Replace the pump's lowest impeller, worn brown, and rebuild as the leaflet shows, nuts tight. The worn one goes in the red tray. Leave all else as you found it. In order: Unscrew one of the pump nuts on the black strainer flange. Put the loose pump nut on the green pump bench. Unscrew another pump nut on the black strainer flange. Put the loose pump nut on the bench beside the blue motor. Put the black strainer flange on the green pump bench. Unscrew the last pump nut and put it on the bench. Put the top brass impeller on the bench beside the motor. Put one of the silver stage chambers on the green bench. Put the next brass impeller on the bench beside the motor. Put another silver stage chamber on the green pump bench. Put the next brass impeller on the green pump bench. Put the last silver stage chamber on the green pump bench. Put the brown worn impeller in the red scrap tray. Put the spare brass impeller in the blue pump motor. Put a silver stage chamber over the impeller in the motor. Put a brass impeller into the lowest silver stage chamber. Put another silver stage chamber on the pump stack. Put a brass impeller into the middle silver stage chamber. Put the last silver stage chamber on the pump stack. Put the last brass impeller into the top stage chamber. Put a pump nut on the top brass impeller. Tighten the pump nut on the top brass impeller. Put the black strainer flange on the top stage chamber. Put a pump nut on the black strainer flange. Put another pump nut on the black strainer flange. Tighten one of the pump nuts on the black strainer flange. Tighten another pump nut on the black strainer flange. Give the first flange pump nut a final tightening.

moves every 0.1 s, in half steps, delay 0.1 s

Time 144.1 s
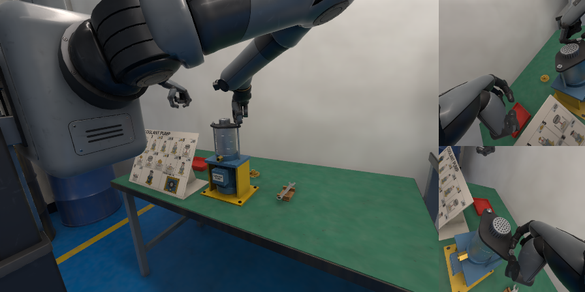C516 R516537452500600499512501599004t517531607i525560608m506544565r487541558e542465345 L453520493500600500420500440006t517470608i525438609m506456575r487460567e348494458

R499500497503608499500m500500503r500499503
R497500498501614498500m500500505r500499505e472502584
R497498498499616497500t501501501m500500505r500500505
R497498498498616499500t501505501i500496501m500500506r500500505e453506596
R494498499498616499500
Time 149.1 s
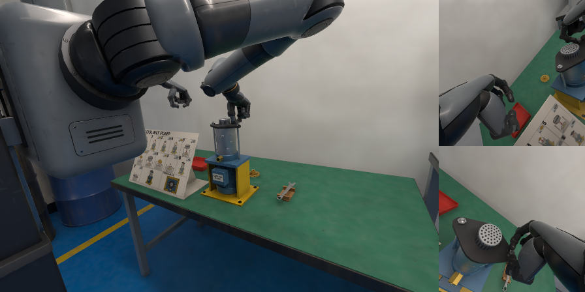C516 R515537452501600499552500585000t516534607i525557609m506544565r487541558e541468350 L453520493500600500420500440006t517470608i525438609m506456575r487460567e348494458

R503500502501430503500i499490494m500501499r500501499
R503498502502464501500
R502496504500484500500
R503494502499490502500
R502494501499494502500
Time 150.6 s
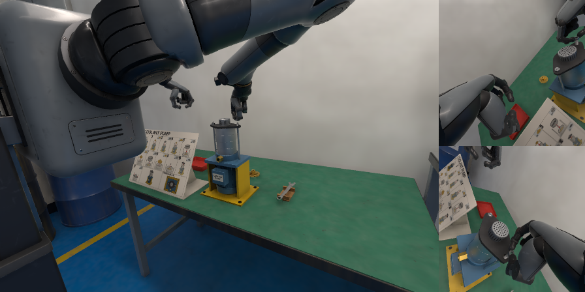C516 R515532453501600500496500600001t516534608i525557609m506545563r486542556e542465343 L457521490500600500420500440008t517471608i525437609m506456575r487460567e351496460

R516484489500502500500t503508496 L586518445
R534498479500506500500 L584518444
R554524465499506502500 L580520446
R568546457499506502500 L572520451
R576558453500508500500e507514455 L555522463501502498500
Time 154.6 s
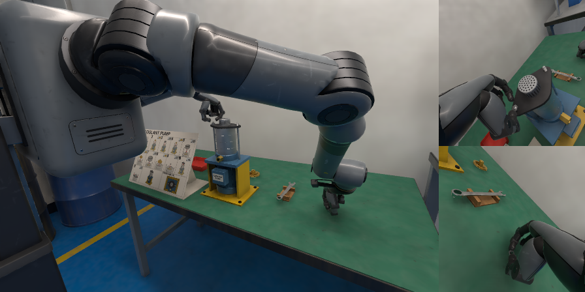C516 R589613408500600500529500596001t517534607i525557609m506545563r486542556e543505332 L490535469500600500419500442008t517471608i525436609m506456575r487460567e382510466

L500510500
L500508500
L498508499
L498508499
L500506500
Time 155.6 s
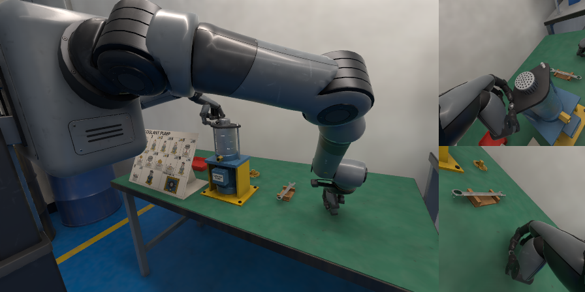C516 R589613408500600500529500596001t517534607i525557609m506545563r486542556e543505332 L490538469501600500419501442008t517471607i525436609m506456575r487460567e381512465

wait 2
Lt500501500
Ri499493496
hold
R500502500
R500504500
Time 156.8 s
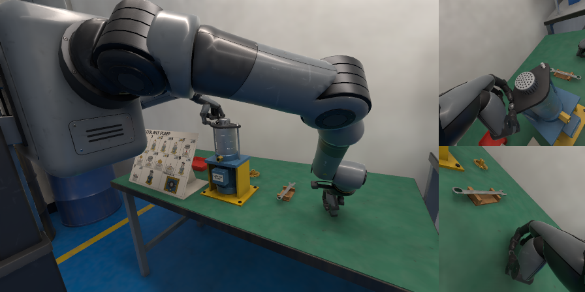C516 R589614408500600500529500596001t517534607i525557610m506545563r486542556e543506333 L490538469500600500419500442009t517471607i525436609m506456575r487460567e381512465

R500500500
hold
hold
hold
hold
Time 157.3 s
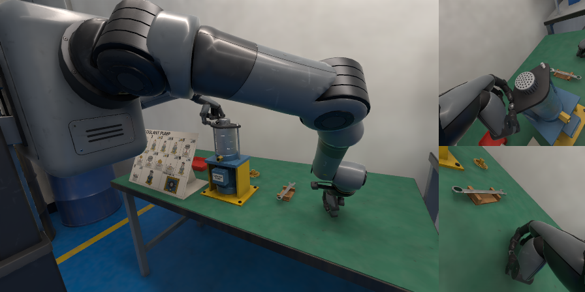C516 R589615408500600500529500596001t517534607i525557610m506545563r486542556e543507333 L490538469500600500419500442009t517471607i525436609m506456575r487460567e381512465

hold
Li500501500
Rt501504498i500496498 L500498500t500499500
Rt500499500i500501500 L501496503t501495499i500504498m500500498r500500498
L501496503500498500500t501492498i500507497m500500497r500500497
Rt500498500i500502500 Lt501493497m500500497r500500497
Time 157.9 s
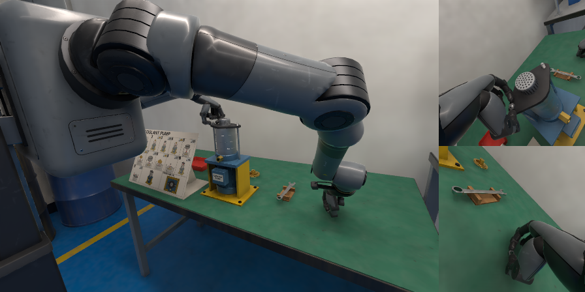C516 R589615408500600500529500596001t517534607i525557610m506545563r486542556e543507333 L490538469500600500419500442007t518470607i525438609m506456575r487460567e382511465

Rt500497500i500503500 L500498500500496500500t499499501i500502502m500500502r500500501
R500496500t500496500i500504500 Lt499503501i500499502m500500502
R500480500i500505500m500499505r500499504 L500500500500496500500t500500499i500501500m500500501r500500501
R500462500m500500506r500499505 Lt501494498i500506497m500500497r500500497
R501452498m500500506r500500506 L498500499500498500500t501492498i499507497r500500497
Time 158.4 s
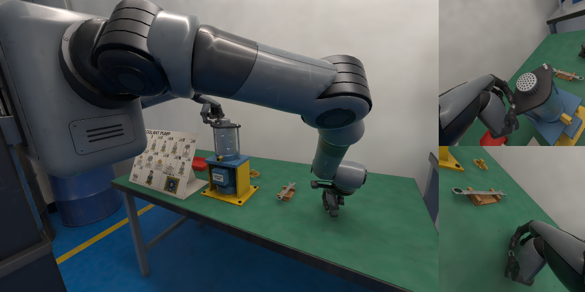C516 R589613408500600500529500596007t517530607i525562610m506545564r487542557e543505332 L490537469500600500421500439002t517468607i525441608m506456574r487460566e382512465

R499448497i500500499m500500506r500499506 L498500499500490500500t500500501i500499501m500500502r500500502
R498446499m500499505 L498502499500456500500t500498499i500502499m500500502r500500502
R498448499m500499504r500499503e506452490 L497502498500422500500t501495498i500505497m500500499r500500499
R500458500e504464490 L498500496500406500500t501493497i500507496
R500468500m500500501r500500501 L499500494500402500500m500500497r500500497
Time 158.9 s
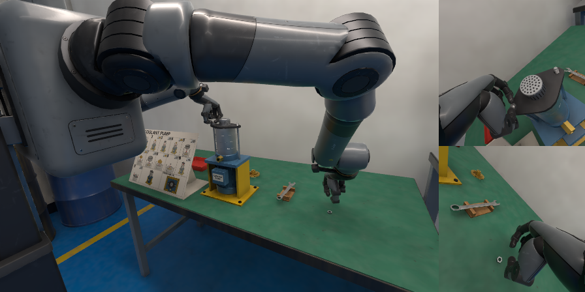C516 R589599408501600500529500596008t517529607i525563609m506544574r487541565e546493329 L490537469501600500443500418001t517466607i525442609m506456574r487460565e388514464

R498482499 L501500494500412500500i499508496m500500497r500500497e578478496
L504500493500422500500m500500497e557396526
L503500495500422500500m500500497r500500497e555350529
L499498497499412502500m500500497r500500497e560348509
L499498497499420502500e559382492
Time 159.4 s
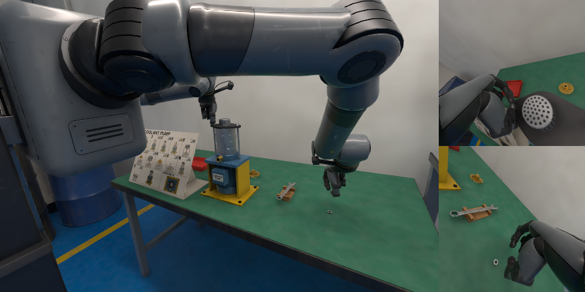C516 R589594408500600500529500596008t517529607i525563609m506544575r487541566e546489327 L490537468501600500521500402000t517465606i525441609m506456568r487460561e407498466

Re500498500 L499496497500454500500m500500497r500499498e534432490
L498498499500484500500
hold
Lm500499498r500499499
hold
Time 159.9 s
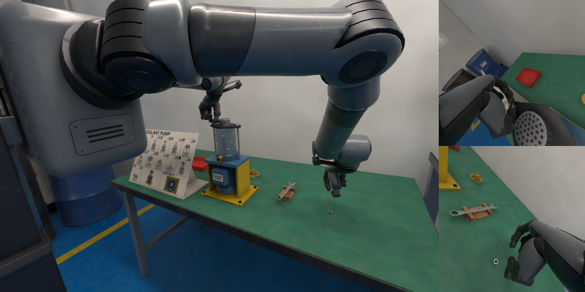C516 R589595408500600500529500596008t517529607i525563609m506544575r487541566e546489327 L490537468500600500556500417000t517465607i525442609m506456565r487459558e415481465

hold
Rt500500501i500501502
Rt500495507i500508509m500500509
Rt500481515i502523516m500510530
Rt500469515i503535513m500538546
Rt500466508i503532505m500560539
Ri502517499m500546520
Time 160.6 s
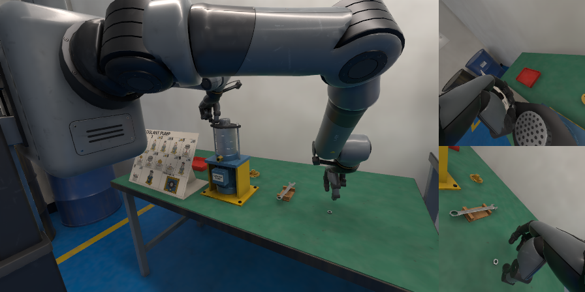C516 R589595408500600500529500596042t516512622i527587625m506553606r487541566e546489327 L490537468500600500556500417000t517465607i525442609m506455563r487458557e415481465

Rt501488498i501507498m500527502
Rm500512499
hold
R494490501t500504501i500495501m500494500 Lt501496499i500505497e497490501
R482468503500502500500t500510501i499489501m500488500 Lt500499500i500501500
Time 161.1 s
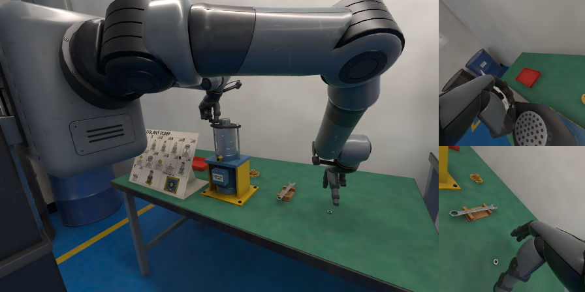C516 R589595408500600500529500596096t517488622i529606624m506606625r487541566e546489327 L490537468500600500556500417000t517465607i525442609m506455563r487458557e415481465

R467446503500504500500t500511501i499489501m500488500 L499498502500518500500t500501500i500499500e490462501
R454426507500504500500t500513500i499491499m500489500 L498498503500562500500t500502500i500498500e460436508
R445412509500506500500t500511500i499492499m500495500 L498498503500600500500t500502500i500497500
R442406511500506500500t499506500i500497500m500495500 L498500503500614500500
R442408511500504500500t499504500i500496500m500496500 L497502505500616500500m500501504r500501504
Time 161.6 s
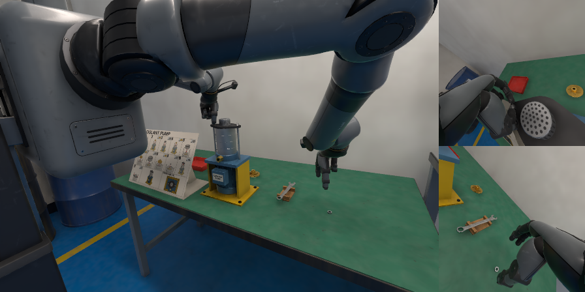C516 R580579410500600500532500595069t517504623i528590625m506590625r487541566e545480318 L490537468500600500518500402003t517467607i525440609m506455563r487458557e407472467

R443408512500504500500t500505500i500499500m500497500 L500500504501616498500t500501500m500500506r500502506
R444410510499504502500t500501500i500500499m500499500 L502500504501616498500m500500506r500502506e402496503
R444412510501504503500i500499500m500499500 L503498502500614500500m500500506r500501506
R448418508501504503500 L503498502498608499500t500496501i499504500m500501506r500500505e446482493
R458432507499504502500 L503498502499592497500i499505500
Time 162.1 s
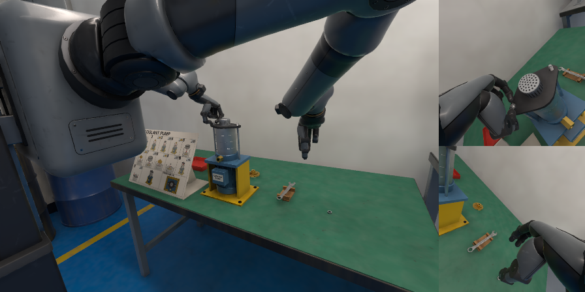C516 R564553413501600500536499593062t517508623i527588624m506587625r487541566e541471308 L490537469499600500422499438004t517468607i525439609m506456570r487460564e382470469

R467442508 L503496502499578497500t500496500i499505500
R470450507500502500500 L503500502498568499500t500496500i500500499e505482496
R471454506500502500500 L503500502499542497500t501499499i500503498r500500499
R476462504499502502500 L502500501501512498500t501497498i500504497m500500498r500500498
R486478503 L501500498500498500500m500500497r500500497
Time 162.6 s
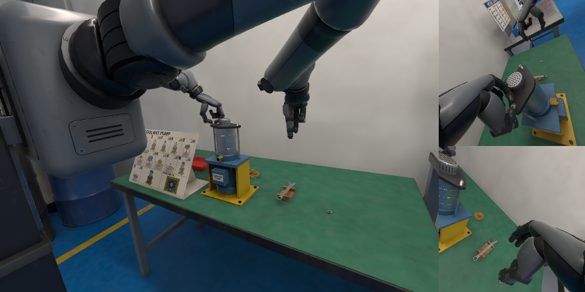C516 R555538414501600500539499592062t517508623i527586625m506586625r487541566e539466304 L491537469501600500400501500000t517465608i525442609m506456574r487460567e379466467

Lt501496498i500505498r500500497
L500500500t501497498i500504498m500500497r500500497
Lm500500497r500500497
Lm500500497r500500497
Lm500500497
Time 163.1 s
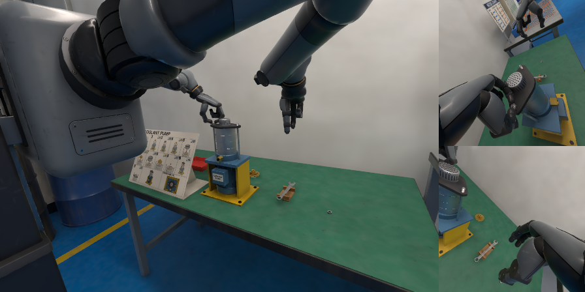C516 R553535415500600500539500592062t517508623i527586625m506586625r487541566e539466304 L491537469501600500400501500000t517466608i525442609m506456570r487460562e379466468

L498500499500494500500
L498502499499468502500i500503499m500499498r500499498e496512502
L497502501499440502500
L496502500500424500500t501496498i500504498m500499498
L497502498501408498500t501495498i500505498m500500498r500499499
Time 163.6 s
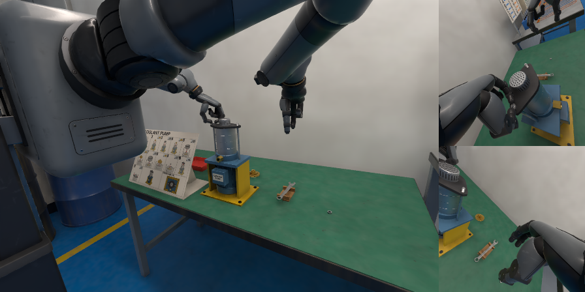C516 R553535415500600500539500592062t517508623i527586625m506586625r487541566e539465304 L490537469499600500403499477000t517466607i525442609m506456567r487459559e378468468

L497502498501396498500t501494497i499506497m500500498r500499498e548510506
L497502498499388497500t501493497i499507497
L499502497500386500500t501492497i499508496m500500499r500499499e592508500
L499502497500384500500r500499499
L499502497500384500500e604508484
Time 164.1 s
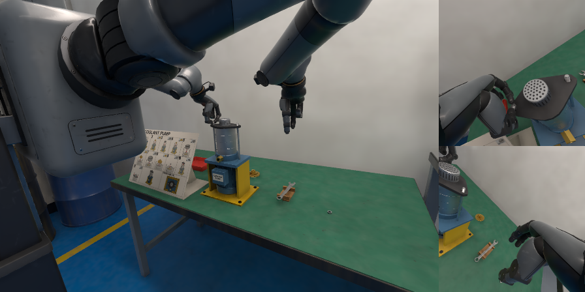C516 R553535415500600500539500592062t517508623i527586625m506586625r487541566e539465304 L489537469501600500464500407000t517466607i525442609m506455564r487458557e392471469

L500502496499384502500e602502476
L501502494499392502500t502494497i500505497e597470464
L502502497499432502500t501498499i500502499e564460469
R500500500 L501500498501480503500t500501500i500499500e523464481
L501500503502542501500t500502500i500499500e479466499
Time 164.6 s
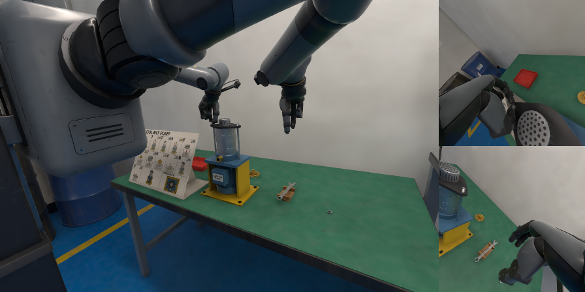C516 R553535415500600500539500592062t517508623i527586625m506586625r487541566e539465304 L489537468501600500553500416000t516465607i525442609m506455564r486457556e415467463

L500500504500590500500t500503500i500498500
L498500503500612500500t500503500i500498500
L498500503500616500500i500497500m500501503r500501503
L500500504500618500500t501500500i500498500m500500506r500502506
L502500504500618500500m500500506r500503507
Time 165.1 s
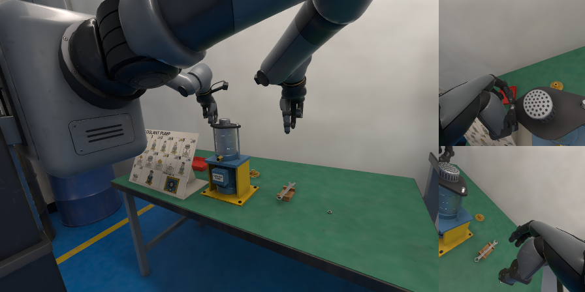C516 R553535415500600500539500592062t517508623i527586625m506586625r487541566e539465304 L490537469500600500481500402004t516469607i525440609m506456564r486457557e399462466

L503500502501614498500m500500506r500502506e415500502
L502498501501610498500t501497501i500503500m500500506r500501505
L502496501501592498500t500500501i499505500e466478491
L502498504499570497500i499505500e494462487
L503498502498560499500t500500499i500501499e512452484
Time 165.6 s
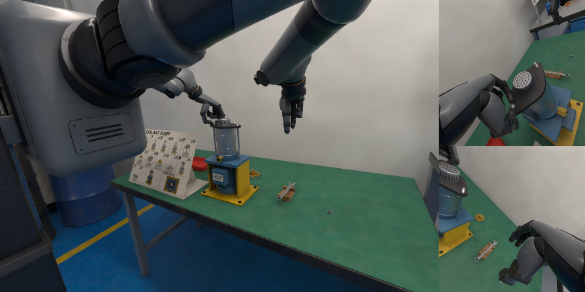C516 R553535415500600500539500592062t517508623i527586625m506586625r487541566e539465304 L490538469499600500407500464002t517467608i525441609m506456574r487460566e381461466

L502498501500554500500t501497499i500502498m500500499r500500499
L502498501501534498500t501494497i500505496m500500497r500500497e510486495
Lt501495498i500504498
L500500500500500500500t500496499i500503499m500500497r500500497
L500500500500494500500m500500497r500500497
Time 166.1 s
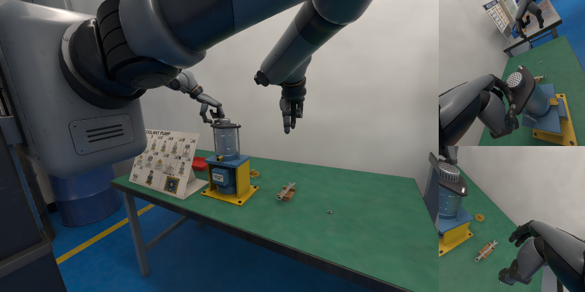C516 R553535415500600500539500592062t517508623i527586625m506586625r487541566e539466304 L491537469501600500400501501001t517466607i525443608m506456572r487460564e383454464

L500500500499476502500t501495498i500504498m500500497
L497500501499454502500m500500497r500500497
L497500501500444500500t501496499m500500497r500499498
L497500501501438498500t501496498m500500497r500499498
L497502498500418500500t501495498i500505498m500500497r500499498
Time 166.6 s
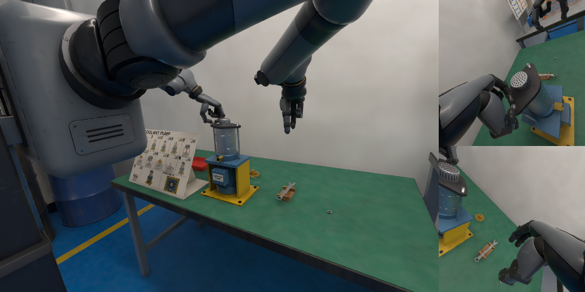C516 R553535415500600500539500592062t517508623i527586625m506586625r487541566e539466304 L490537469500600500404500472000t517466607i525443609m506456568r487460560e383454464

L497502498498398499500t501494498i500506497m500500497r500499498e547506503
L498500496498388499500t501493497i499507496r500499498
L498500496500386500500m500499498e590494492
L499502497500386500500r500499499
L500500496500386500500e601502477
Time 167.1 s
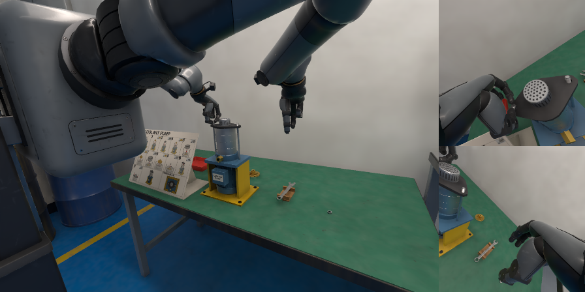C516 R553535415500600500539500592062t517508623i527586625m506586625r487541566e539465304 L489537469500600500465500406000t517466607i525443609m506455564r487458557e396455464

L500500496497386501500t502492497
L501502494497394501500t502494498i500505497e585514472
L500502496499432502500t501498499i500502499
L499502497499482502500t500501500i500499500
L500502500499542502500t500502500i500499500
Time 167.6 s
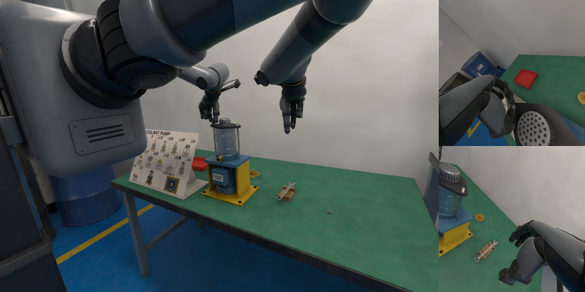C516 R553535415500600500539500592062t517508623i527586625m506586625r487541566e539466304 L489537468501600501554500416001t516466608i525443609m506455563r486457557e418458459

L501502503499590502500t500503500i500498500
L498500503500612500500t500503500i500498500e413484524
L498500503500618500500
L501500503500618500500e397498519
L502500501500616500500t501500500i500499500m500501505r500502504
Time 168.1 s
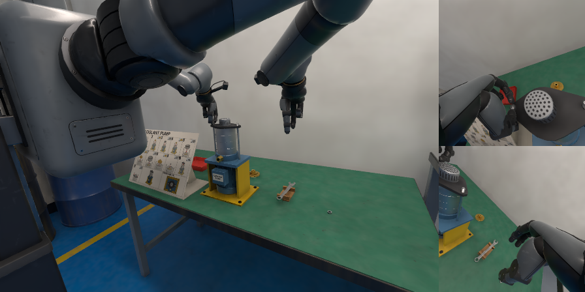C516 R553535415500600500539500592062t517508623i527586625m506586625r487541566e539466304 L490537469500600500481500402005t516469607i525440609m506455563r486457557e401455464

L502500501500614500500i500499500m500502507r500501505e414506506
L502500501500610500500t501496500i500502500m500501511r500502509
L503498502499590497500t500494500i499505500e467482492
L503498502499568497500
L503498502498558499500t500501500i500501500
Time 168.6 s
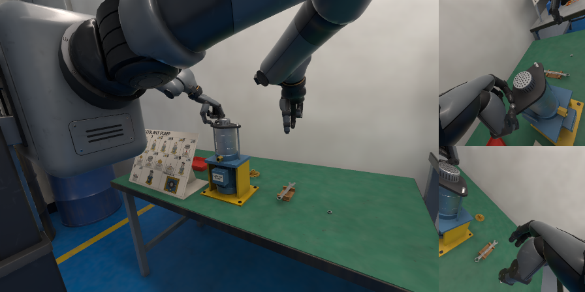C516 R553535415500600500539500592062t517508623i527586625m506586625r487541566e539466304 L490537469499600501407500463001t517467607i525441609m506456574r487460565e383454464

L503500502498554499500t501498498i500503497m500500499r500500499
L503498502500538500500t501496498i500504497m500500497r500500497
L502498501500518500500t501497498i500502498
Lt501496499i500503499m500500497r500500497
Lt501495498m500500497r500500497
